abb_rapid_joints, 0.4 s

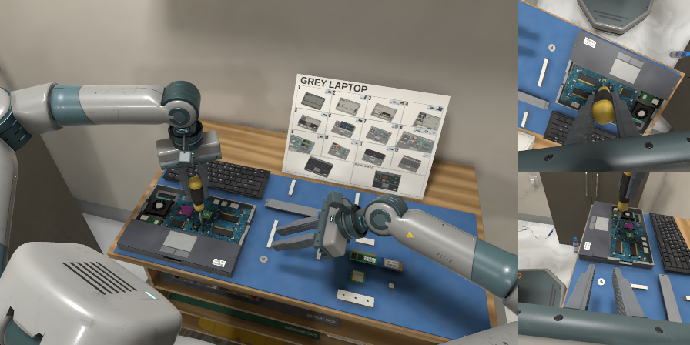R joints 84 75 -87 131 -66 42 -35, 467 -183 940, 15 78 -61, 98 -19 -1, 32. L joints 108 20 -93 103 107 -89 -77, 541 21 995, 0 0 -100, -35 94 0, 29. Torso joints 609. Base. Camera -56 -180 1696, 69 6 -72, 8 -100 0
T_ROB_R: MoveAbsJ [84.0,74.9,-87.4,131.4,-66.2,41.9,-34.9], vmax, fine, tool0;
T_ROB_R: g_MoveTo 31.9;
T_ROB_L: MoveAbsJ [108.2,19.7,-93.4,103.2,107.1,-88.8,-76.8], vmax, fine, tool0;
T_ROB_L: g_MoveTo 28.6;
Set_torso [608.9];
Set_base [0.0,0.0,0.0];

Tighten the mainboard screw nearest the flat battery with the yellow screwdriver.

T_ROB_R: MoveAbsJ [84.1,74.9,-87.3,131.4,-66.1,42.0,-34.8], vmax, fine, tool0;
T_ROB_L: MoveAbsJ [109.2,19.6,-93.0,102.7,108.2,-89.5,-77.6], vmax, fine, tool0;
T_ROB_L: g_MoveTo 19.6;
Set_torso [607.9];
Set_base [0.0,0.1,0.0];
